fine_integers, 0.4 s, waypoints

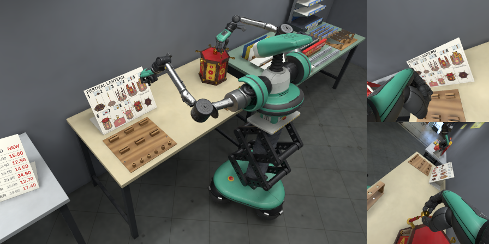R 533 -75 315, 0 1 -100, 7 100 1, 11, tips 15 35 124, 24 60 125, 6 62 125, -10 43 56, -22 41 51. L 495 552 329, 1 0 -100, -90 -44 -1, 0, tips 21 -44 80, 17 -46 124, 6 -44 74, -10 -40 67, -22 -39 60. Base. Camera -646 1263 1323, 55 -47 -69, -63 -77 3
53333,-7546,31538,-1129,-31363,-91,1054,1507,3517,12425,2388,5972,12526,592,6170,12500,-982,4310,5649,-2205,4148,5143,49532,55190,32932,-26635,16616,-134,0,2134,-4374,8034,1741,-4648,12408,589,-4359,7434,-966,-4007,6657,-2196,-3871,5978,0,0,0

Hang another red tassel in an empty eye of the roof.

53269,-7728,28103,-1130,-31368,-94,0,1560,4337,12171,2270,5592,12393,579,5580,12256,-990,4326,5632,-2178,4149,5136,49546,55186,32921,-26626,16641,-114,0,2151,-4413,8038,1709,-4779,12447,590,-4359,7425,-964,-4008,6647,-2194,-3872,5970,15,0,-1
